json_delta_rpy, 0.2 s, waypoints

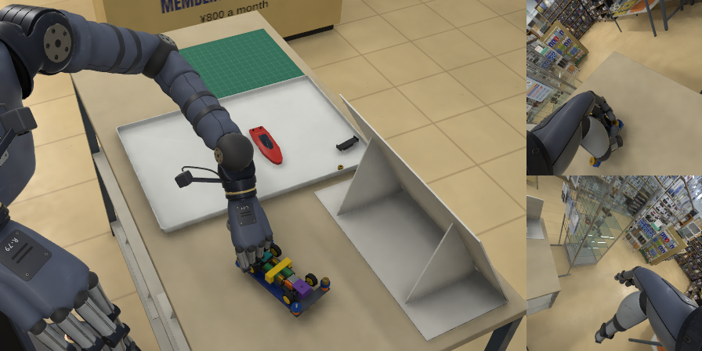R 473 -189 468, 0 0 -100, 100 0 0, 96, tips 15 -12 123, 21 106 124, 4 106 125, -13 107 122, -28 104 102. L 433 248 36, 0 0 -100, -65 76 0, 2, tips 17 -34 106, 18 -58 108, 7 -44 67, -10 -42 60, -21 -40 54. Base. Camera 789 -417 1010, -30 65 -70, 91 42 0

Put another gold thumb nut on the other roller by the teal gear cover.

{"right": {"position": {"x": -0.2, "y": -0.2, "z": 0.1}, "thumb": {"thumb_x": 0.0, "thumb_y": 0.1, "thumb_z": 0.0}}, "left": {"position": {"x": 0.1, "y": 0.0, "z": -3.1}, "rotation": {"roll": 0.0, "pitch": -0.3, "yaw": 0.2}, "grip": 0.00, "thumb": {"thumb_x": 1.0, "thumb_y": -3.0, "thumb_z": -1.0}, "index": {"index_x": 0.0, "index_y": 3.0, "index_z": -2.0}, "middle": {"middle_x": 0.0, "middle_y": 0.0, "middle_z": 1.0}, "ring": {"ring_x": 0.2, "ring_y": 0.3, "ring_z": -0.1}, "little": {"little_x": 1.1, "little_y": 1.1, "little_z": 1.1}}, "base": {"forward": 0.6, "left": 0.3, "turn_left": 0.0}}
